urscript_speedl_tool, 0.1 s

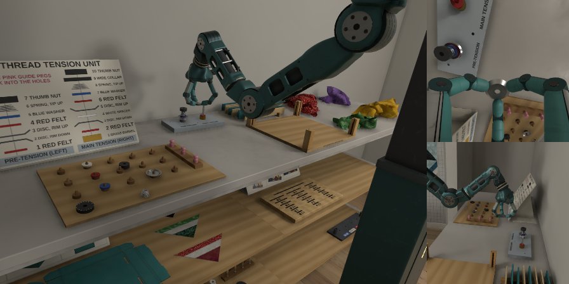R -33 307 1112, 0 100 -1, 39 -1 -92, 32, tips 0 -25 136, 20 12 136, -21 12 136. Base. Camera 431, 3 37 93, 100 -9 0

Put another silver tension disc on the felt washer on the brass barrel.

speedl(in_tool([0.118, -0.209, -0.002, 0.00, 0.02, 0.13]), a=5)
rq_move(226)
set_thumb([0.000, 0.000, 0.000])
set_index([0.000, 0.000, 0.000])
set_middle([0.000, 0.000, 0.000])
set_base([0.000, 0.000, 0.00])
